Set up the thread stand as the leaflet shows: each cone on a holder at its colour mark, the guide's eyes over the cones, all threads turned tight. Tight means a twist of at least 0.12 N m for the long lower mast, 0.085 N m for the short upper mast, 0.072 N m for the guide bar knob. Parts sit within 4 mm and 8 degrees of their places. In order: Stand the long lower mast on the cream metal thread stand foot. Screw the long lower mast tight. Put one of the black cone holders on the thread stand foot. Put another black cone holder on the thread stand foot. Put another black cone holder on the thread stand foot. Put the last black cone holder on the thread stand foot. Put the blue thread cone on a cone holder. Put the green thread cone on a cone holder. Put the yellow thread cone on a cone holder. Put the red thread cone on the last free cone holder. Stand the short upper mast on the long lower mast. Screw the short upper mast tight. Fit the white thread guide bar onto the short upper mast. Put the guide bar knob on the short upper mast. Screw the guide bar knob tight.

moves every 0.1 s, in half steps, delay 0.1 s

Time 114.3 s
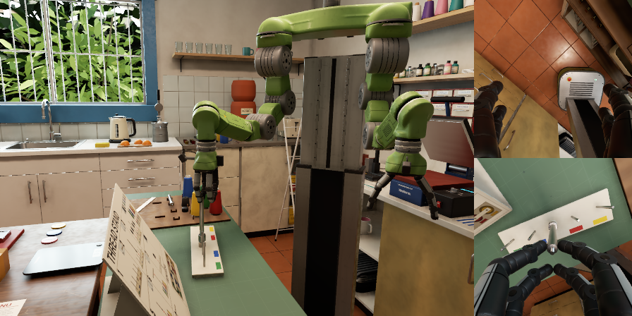C510 R472577492500600500518500598013t518485647i518514647m482507647r482492647e516527554 L604570454500600500411500546126t518574647i518426647m482426647r482574647e616532526

Rt500508497i500489496m500490495r500509495
Rt500510495i500486494m500487493r500512493
Rt500509496
R500498500500506500500t500509496i500487495r500511495
R501498498500518500500
R500498496500536500500
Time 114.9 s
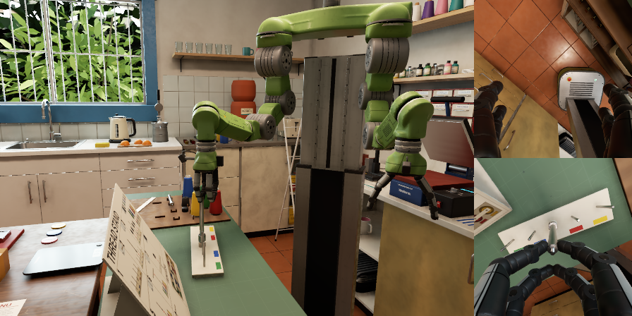C510 R472577491500600500519500598009t518487646i518512646m482505646r482494645e516527554 L604570454500600500411500546126t518574647i518426647m482426647r482574647e616532526

R499498493500556500500
R496498491500578500500
R492498489500596500500
R489498490500606500500
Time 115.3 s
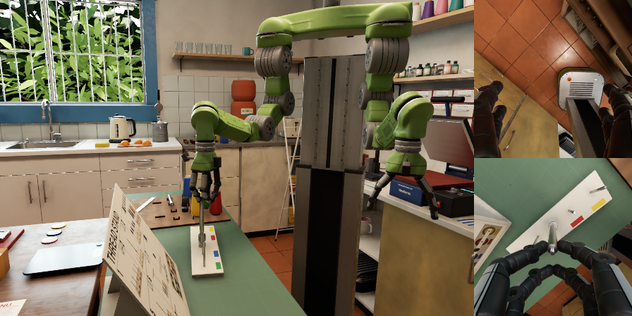C510 R471577490500600500555500583009t518487646i518512646m482505646r482494645e515528552 L604570454500600500411500546126t518574647i518426647m482426647r482574647e616532526

R488498492500608500500
R487498495500608500500
R485498499500608500500
R486498502500608500500
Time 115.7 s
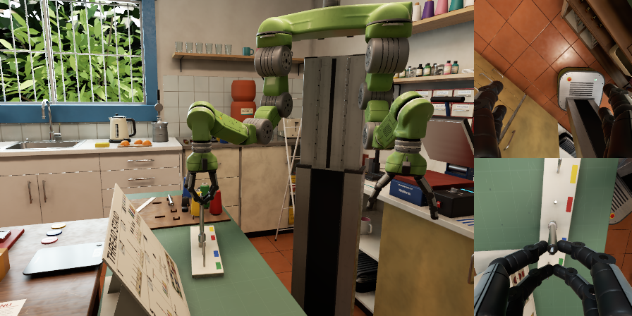C510 R469577488500600500598500520009t518487646i518512646m482505646r482494645e513531549 L604570454500600500411500546126t518574647i518426647m482426647r482574647e616532526

R487498504500608500500
R487498507500608500500
R487498511500608500500
R488498514500608500500
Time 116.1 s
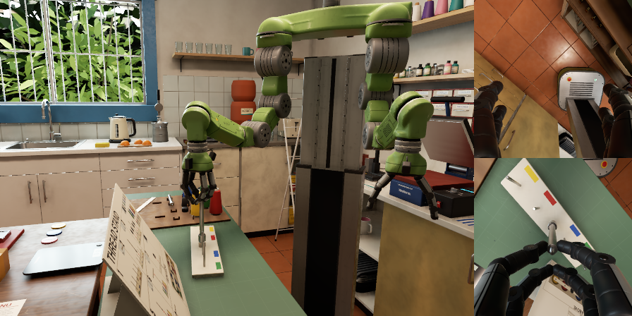C510 R465577489500600500583500445009t518487646i518512646m482505646r482494645e511534548 L604570454500600500411500546126t518574647i518426647m482426647r482574647e616532526

R492498516500608500500
R496498516500608500500
R500500518500608500500
R502498519500608500500
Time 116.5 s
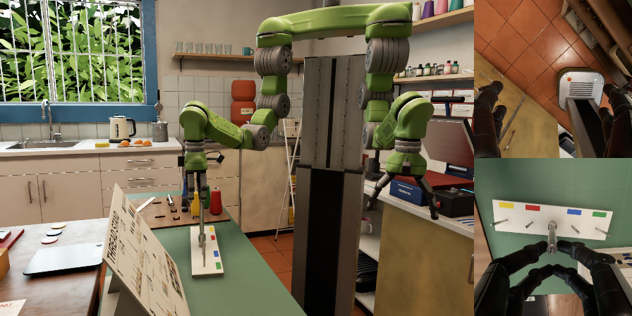C510 R463577491500600499519499402009t518487646i518512646m482505646r482494645e510537549 L604570454500600500411500546126t518574647i518426647m482426647r482574647e616532526

R504498518501608498500
R508500515501608498500
R512500515500608500500
R513498514500608500500
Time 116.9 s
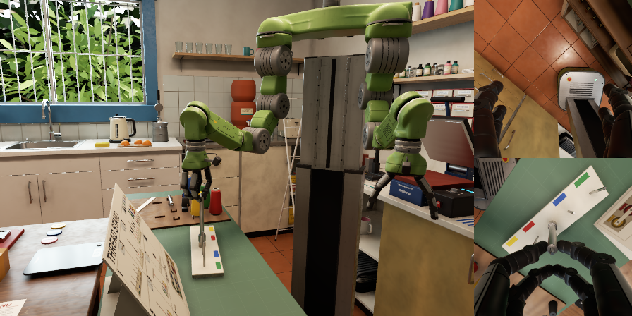C510 R464577495500600500444500417009t518487646i518512646m482505646r482494645e511540551 L604570454500600500411500546126t518574647i518426647m482426647r482574647e616532526

R515498510500608500500
R515500506501596498500
R513500505501572498500
R509498505500544500500
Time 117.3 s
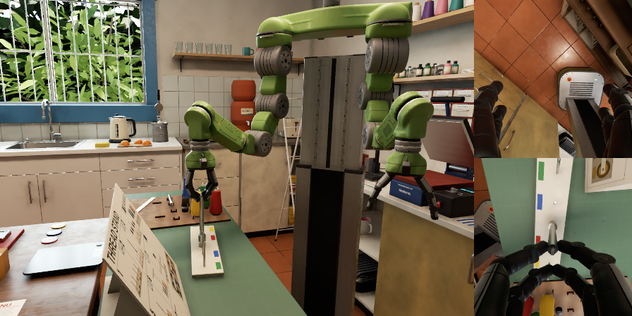C510 R467577497500600500402500479009t518487646i518512646m482505646r482494645e513543552 L604570454500600500411500546126t518574647i518426647m482426647r482574647e616532526

R505498503500520500500
hold
hold
R501500503500496500500t500506498i500490496m500491496r500509496
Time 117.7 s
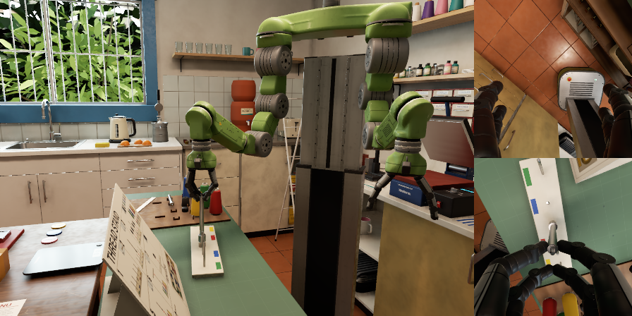C510 R468577497500600500400500499009t518487646i518512646m482505646r482494645e513543552 L604570454500600500411500546126t518574647i518426647m482426647r482574647e616532526

R499500502500492500500t500502499i500496499m500497499r500503499
R497500501500474500500t500499500i500501500m500501500r500499500
R496500500500452500500t500499500m500501500r500499500
R491500500500424500500t500498500i500502500m500502500r500498500
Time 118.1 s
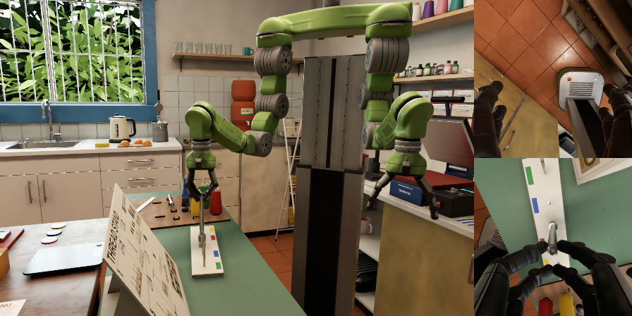C510 R467577497500600500400500491011t518486646i518513647m482506646r482493646e513543552 L604570454500600500411500546126t518574647i518426647m482426647r482574647e616532526

R487500495500402500500t500497500i500502500m500502500r500498500
R487500491500390500500t500494500i500505500m500507500r500493500
R490498488499388502500i500506500m500511500r500490500
R493498487497388501500t500498500i500503500
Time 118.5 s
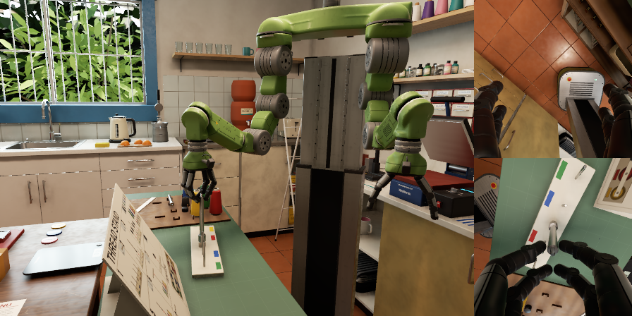C510 R465578495501600500427501432017t518483646i518516647m482509646r482490646e511540551 L604570454500600500411500546126t518574647i518426647m482426647r482574647e616532526

R496498487498390499500r500494501
R498498486500390500500r500497501
R501498485499388502500
R506498485499388502500m500501500r500499500
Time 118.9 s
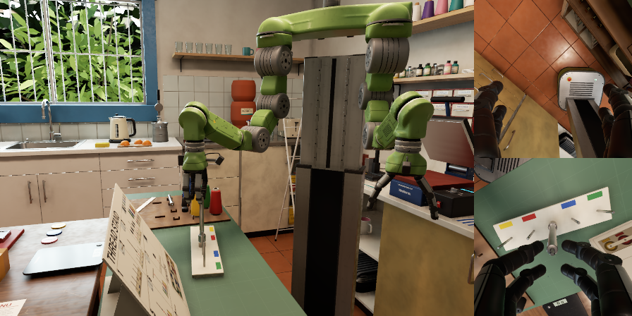C510 R463578492501600500499500400022t518481646i518519647m482518646r482482646e510538549 L604570454500600500411500546126t518574647i518426647m482426647r482574647e616532526

R509498487499388502500
R511498488500390500500
R514498491500388500500
R516498495500388500500
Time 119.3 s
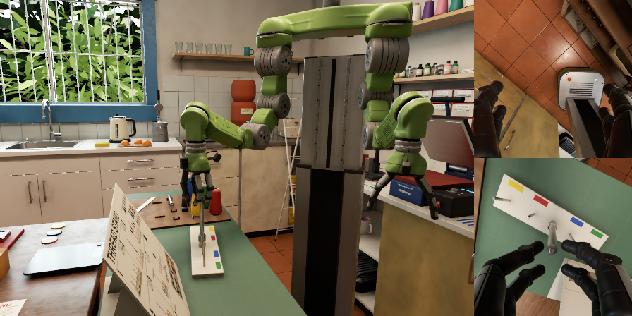C510 R465578489500600500573500431022t518481646i518519647m482519646r482481647e510535548 L604570454500600500411500546126t518574647i518426647m482426647r482574647e616532526

R518500496500390500500
R518500500500390500500
R518498505498390499500
R519498507498388499500
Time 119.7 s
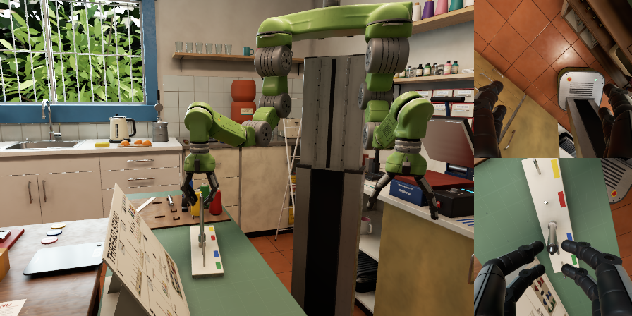C510 R468578488500600500600500506022t518481646i518519647m482519646r482481647e512533548 L604570454500600500411500546126t518574647i518426647m482426647r482574647e616532526

R517498511499388502500
R513498514499388502500
R511500514500392500500
R507500513500414500500
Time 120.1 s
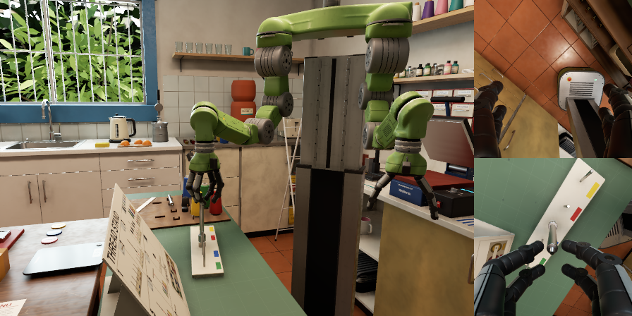C510 R471578489500600500564500577022t518481646i518519647m482519646r482481647e515530552 L604570454500600500411500546126t518574647i518426647m482426647r482574647e616532526

R504500509500440500500
R502498505500470500500
R502498505500490500500
R501498503
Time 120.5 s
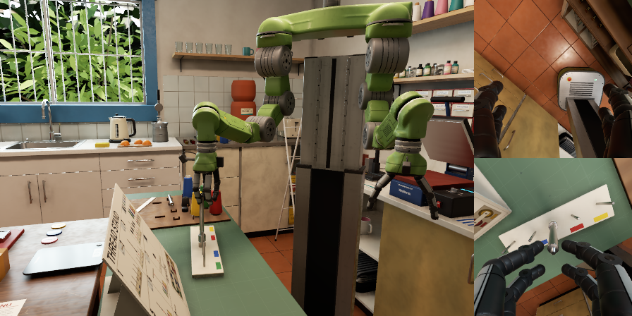C510 R472578491500600500522500597022t518481646i518519647m482519646r482481647e516529553 L604570454500600500411500546126t518574647i518426647m482426647r482574647e616532526

hold
Rt500502500i500497500m500498500r500503500
Rt500505500i500495500m500496500r500505500
Ri500495500
Rt500505500i500495500m500496500r500505500
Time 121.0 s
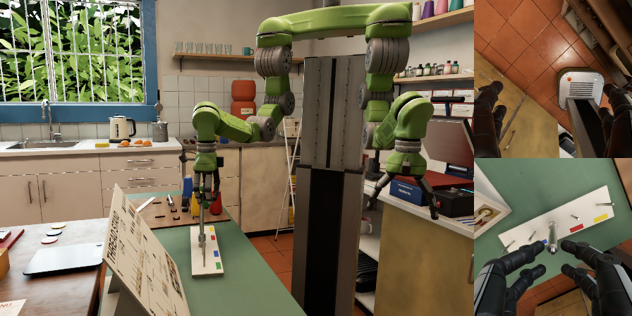C510 R472578491500600500522500598018t518483646i518517647m482518646r482483647e516529553 L604570454500600500411500546126t518574647i518426647m482426647r482574647e616532526

Rt500505500i500495500m500496500r500505500
Ri500495500m500496500r500505500
Rt500499500i500500499m500496500r500505500
Ri500500499m500496500r500505500
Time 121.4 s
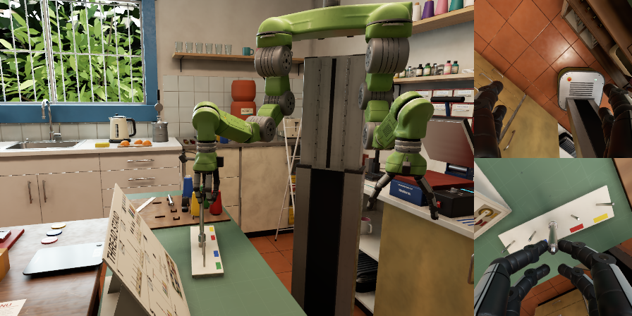C510 R472578491500600500522500598011t518487647i518514648m482513646r482488647e516529553 L604570454500600500411500546126t518574647i518426647m482426647r482574647e616532526

Rm500496500r500505500
Rm500496500r500505500
Rm500496500
Rm500495500
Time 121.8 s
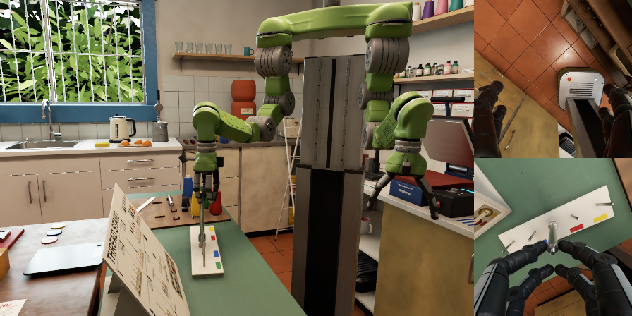C510 R472578491500600500522500598013t518485647i518514647m482509646r482494647e516529553 L604570454500600500411500546126t518574647i518426647m482426647r482574647e616532526

Rt500502499i500497499m500498499r500503498
Rt500506498i500492497m500493497r500508496
Rt500509496i500487495m500489494r500513493
Rt500509496i500486494m500487493r500514493
R502498501500502500500m500488494
R500498500500512500500i500487495
R499498497500524500500
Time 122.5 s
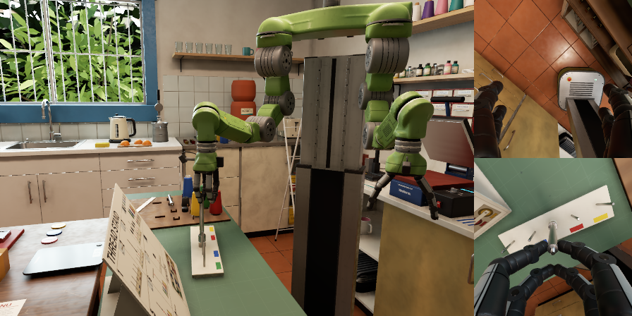C510 R472578491500600500522500597009t518488646i518513646m482507646r482496646e516529553 L604570454500600500411500546126t518574647i518426647m482426647r482574647e616532526

R498498495500546500500
R497498492500568500500
R492498489500588500500
R489498490500600500500
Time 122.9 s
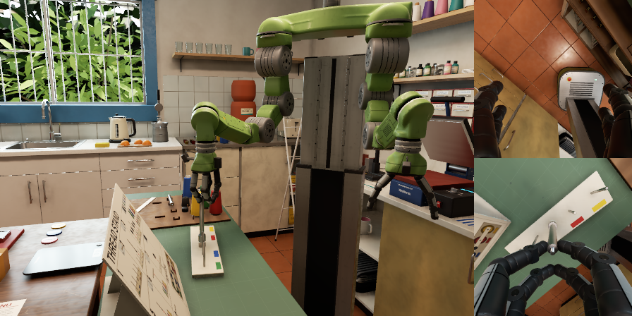C510 R472578490500600500552500585009t518487646i518513646m482507646r482496646e515530552 L604570454500600500411500546126t518574647i518426647m482426647r482574647e616532526

R488498494500606500500
R487498495500608500500
R483498498500608500500
R484498501500608500500
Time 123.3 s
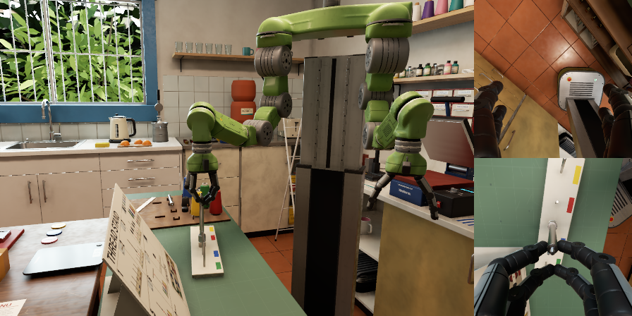C510 R469578488501600500596500526009t518487646i518512646m482507646r482496646e513532549 L604570454500600500411500546126t518574647i518426647m482426647r482574647e616532526

R484498505500608500500
R486498509500608500500
R487498511500608500500
R489498512500608500500
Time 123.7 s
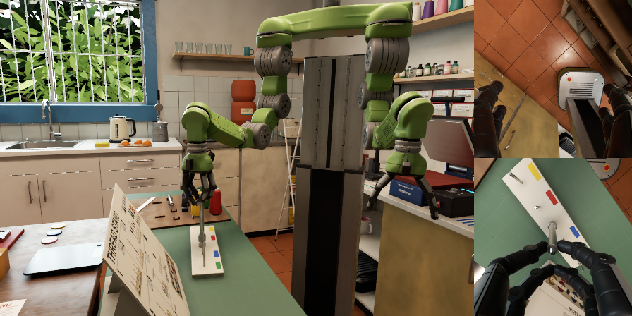C510 R465578488500600499587499450009t518487646i518512646m482507646r482496646e511535548 L604570454500600500411500546126t518574647i518426647m482426647r482574647e616532526

R492498516502608501500
R495498518500608500500
R498498517500608500500
R502498519501608498500
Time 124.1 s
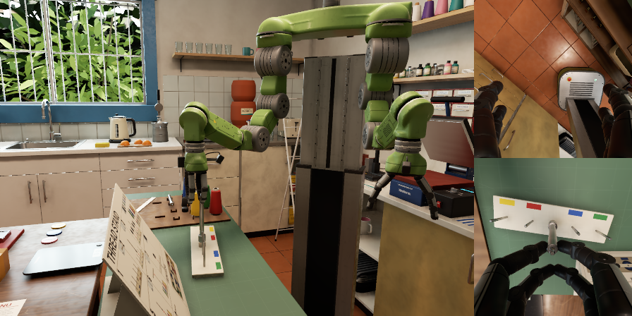C510 R463578491500600499525500403009t518487646i518512646m482507646r482496646e510538549 L604570454500600500411500546126t518574647i518426647m482426647r482574647e616532526

R504498518501608498500
R507498517500608500500
R512498515500608500500e508504511
R514498512500608500500
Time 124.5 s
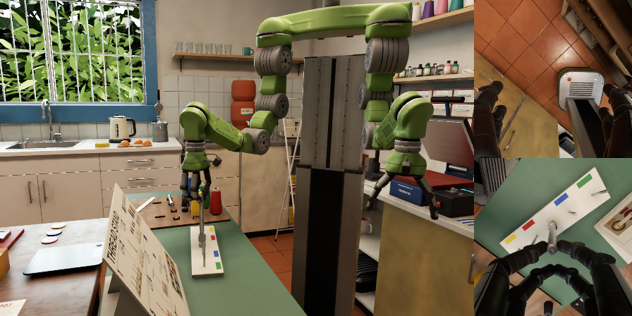C510 R464578495500600500449500414009t518487646i518512646m482507646r482496646e511541550 L604570454500600500411500546126t518574647i518426647m482426647r482574647e616532526

R515498510500608500500
R516498508500606500500
R515498506500586500500
R511498501500558500500
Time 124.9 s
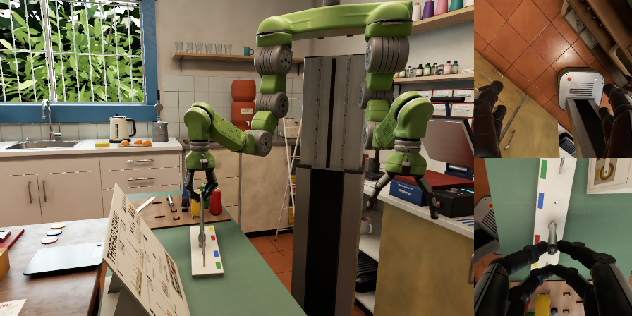C510 R467578497500600500403500476009t518487646i518512646m482507646r482496646e513542552 L604570454500600500411500546126t518574647i518426647m482426647r482574647e616531526

R506498501500530500500
hold
R502498501498502499500
hold
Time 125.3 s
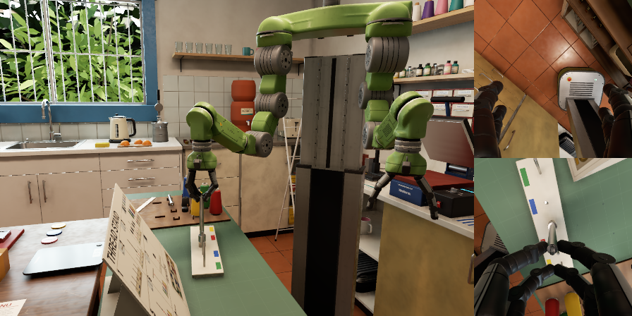C510 R468578497499600500400499503009t518487646i518512646m482507646r482496646e514543553 L604570454500600500411500546126t518574647i518426647m482426647r482574647e616531526

hold
R502498501500496500500t501506498i499490496m500491496r500510496
R500498500500492500500t500502500i500497499m500497499r500503499
R497498501500474500500t500499500i500501500m500501500r500499500
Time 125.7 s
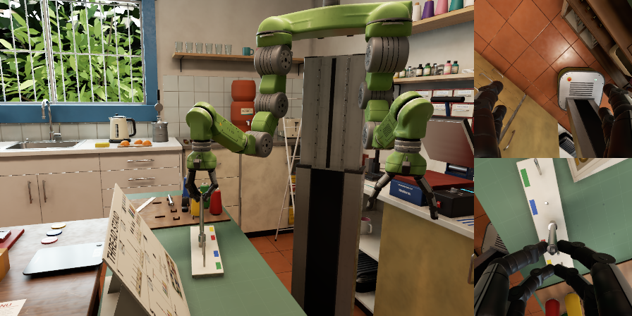C510 R468578497500600499400500502009t518487646i518512646m482507646r482496646e513543553 L604570454500600500411500546126t518574647i518426647m482426647r482574647e616531526

R496498500500454500500t500499500i500501500m500501500r500499500
R491500500500428500500t500498500i500502500m500502500r500498500
R488500496500408500500t500498500i500502500m500502500r500498500
R488498494500398500500t500494500i500505500m500507500r500493500e492480494
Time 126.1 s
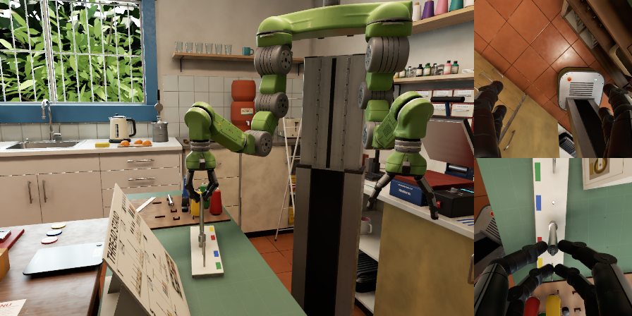C510 R467578496500600500404500471013t518486646i518515647m482509646r482494647e513542552 L604570454500600500411500546126t518574647i518426647m482426647r482574647e616531526

R488498492499398502500i500505500m500509500r500488500
R491498491499398502500t500498500i500503500m500508500r500489500
R495500488500396500500m500506500r500492500
R497498485500396500500t501500500
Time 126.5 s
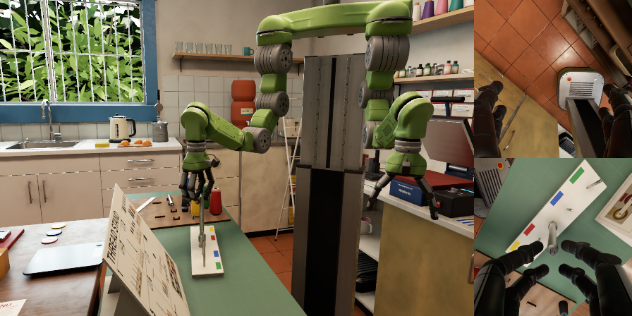C510 R464578495500600500450500413023t518480646i518519647m482516646r482484646e511539551 L604570454500600500411500546126t518574647i518426647m482426647r482574647e616531526

R498498486499398502500
R503498486499398502500
R506498488500396500500
R508498488500396500500
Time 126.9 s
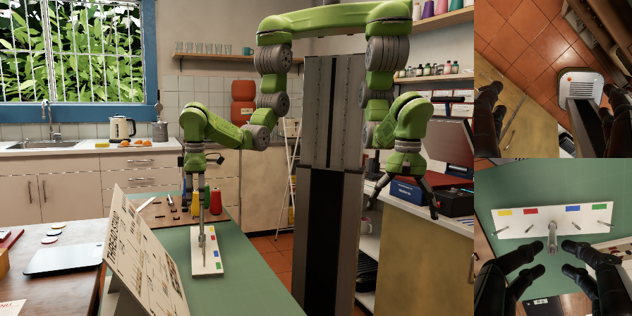C510 R463578491500600500523500403023t519480646i518519647m482520646r482481647e510536549 L604570454500600500411500546126t518574647i518426647m482426647r482574647e616531526

R510498489500398500500
R514498491500398500500
R514498494498398499500
R515500497498396499500
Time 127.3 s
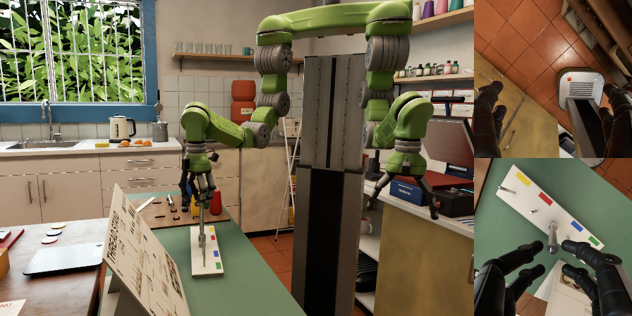C510 R465578488500600500583500445023t519480646i518519647m482520646r482481647e511534548 L604570454500600500411500546126t518574647i518426647m482426647r482574647e616531526

R516498499499398502500e510484507
R517498502499398502500
R518498505500396500500
R516500508500396500500
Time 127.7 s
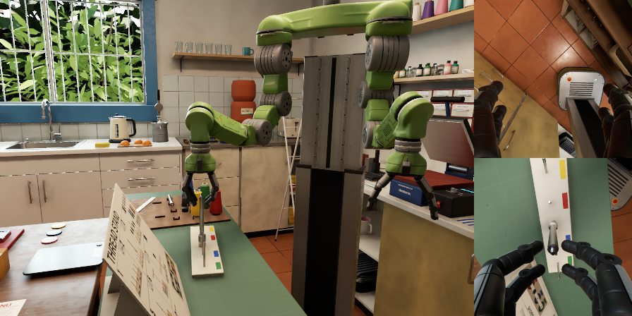C510 R468578488500600500599500517023t519480646i518519647m482520646r482481647e513531549 L604570454500600500411500546126t518574647i518426647m482426647r482574647e616531526

R514498512500398500500
R513498514500398500500
R509498514500400500500
R507500513500418500500
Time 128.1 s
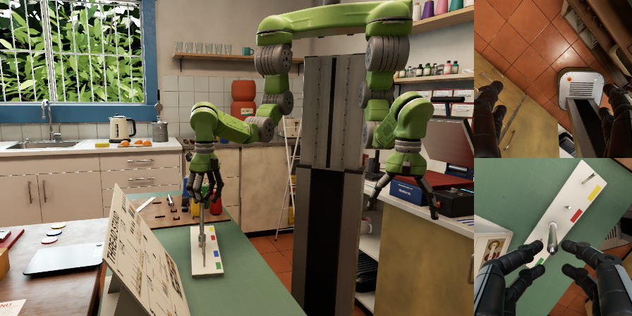C510 R471578490500600500560500580023t519480646i518519647m482520646r482481647e515529552 L604570454500600500411500546126t518574647i518426647m482426647r482574647e616531526

R503500511500442500500
R502500505500470500500
hold
hold
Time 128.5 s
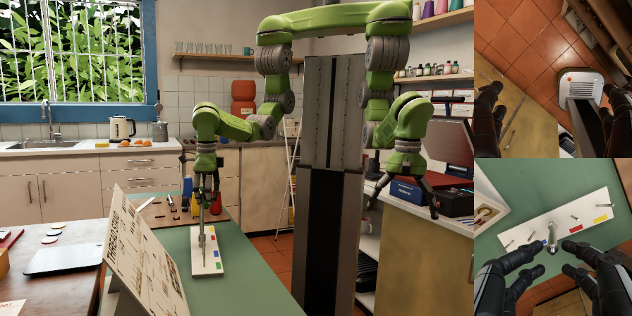C510 R472578491500600500519500598023t519480646i518519647m482520646r482481647e516527553 L604570454500600500411500546126t518574647i518426647m482426647r482574647e616531526

R501498503
Rt500502500i500497500m500498500r500503500
Rt500505500i500495500m500496500r500505500
Ri500495500
Rt500505500i500495500m500496500r500505500
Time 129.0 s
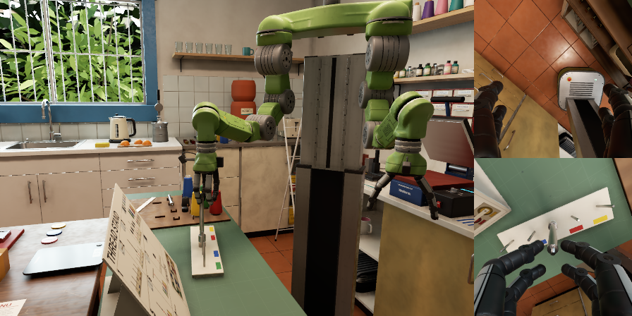C510 R472578491500600500519500598019t519482646i518517647m482518646r482483647e516527554 L604570454500600500411500546126t518574647i518426647m482426647r482574647e616531526

Rt500505500i500495500m500496500r500505500
Ri500495500m500496500r500505500
Rt500499500i500499499m500496500r500505500
Rm500496500r500505500
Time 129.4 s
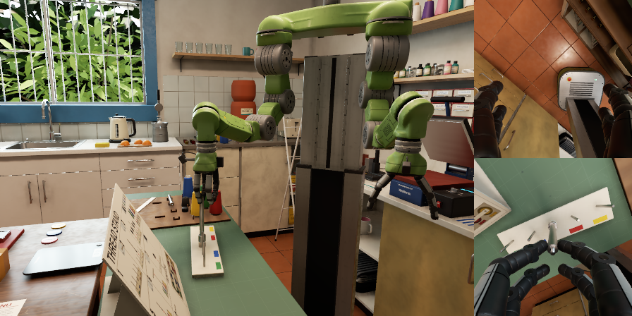C510 R472578491500600500519500598011t519487647i518514647m482514646r482488647e516527553 L604570454500600500411500546126t518574647i518426647m482426647r482574647e616531526

Ri500500499m500496500r500505500
Rm500496500r500505500
Rm500496500
Rm500495500
